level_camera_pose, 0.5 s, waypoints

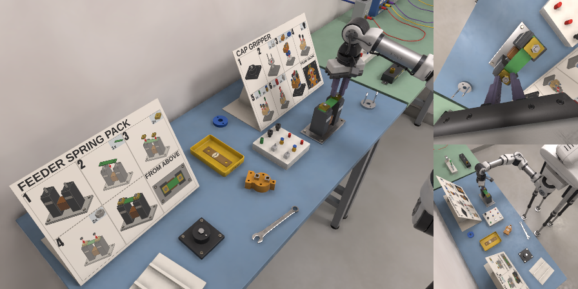R 418 718 1008, 0 100 0, -98 0 -19, 20. Base. Camera 1736, 0 69 72, 100 0 0
R605680502500600500402500481020 B500500500

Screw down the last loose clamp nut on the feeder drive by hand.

R605679502500600500402500481000
